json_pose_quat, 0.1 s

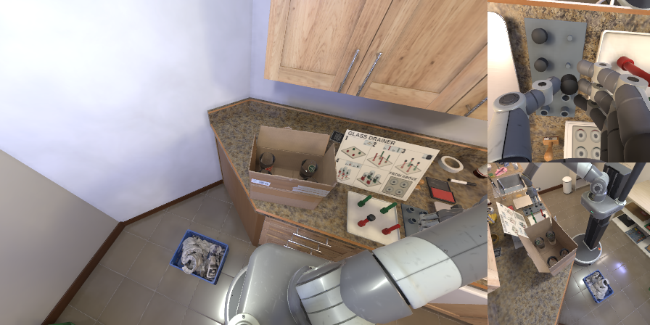R 465 -537 1028, 0 -1 -100, 4 100 -1, 24, tips 0 -24 176, 30 20 177, 0 23 179, -30 20 177. Base. Camera 10 178 1849, 57 17 -80, 29 -96 0
{"arm": {"position": [0.465, -0.537, 1.028], "rotation": [0.002, 0.019, 1.000, -0.004], "gripper": 0.024, "thumb": [0.000, -0.024, 0.176], "index": [0.030, 0.020, 0.177], "middle": [0.000, 0.023, 0.179], "ring": [-0.030, 0.020, 0.177]}, "base": [0.000, 0.000, 0.000]}

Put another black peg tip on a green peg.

{"arm": {"position": [0.472, -0.525, 1.062], "rotation": [-0.001, 0.019, 1.000, -0.001], "gripper": 0.009, "thumb": [0.000, -0.020, 0.175], "middle": [0.000, 0.018, 0.177]}}
